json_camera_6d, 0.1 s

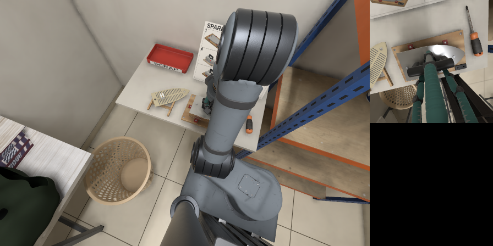R 146 -85 739, 7 22 97, 98 -17 -4, 65. Base. Camera 759, 0 -40 -92
{"arm": {"position": [0.146, -0.085, 0.739], "rotation": [-0.159, -0.961, 0.228, 0.985, -0.171, -0.037], "gripper": 0.065}, "base": [0.000, 0.000, 0.000]}

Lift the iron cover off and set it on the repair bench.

{"arm": {"position": [0.146, -0.086, 0.738], "rotation": [-0.159, -0.961, 0.227, 0.984, -0.172, -0.037], "gripper": 0.028}, "base": [0.000, 0.000, 0.000]}
